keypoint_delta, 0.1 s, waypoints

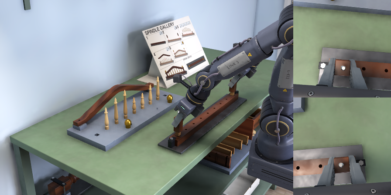R 372 632 1526, -40 86 31, 61 0 79, 23. L 104 632 1177, -40 87 30, 61 0 80, 23. Base. Camera 725, 0 42 91, 100 1 0

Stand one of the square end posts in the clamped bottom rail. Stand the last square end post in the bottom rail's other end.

R500506501514501517486501481 L500507501487501479515501516 B500500500
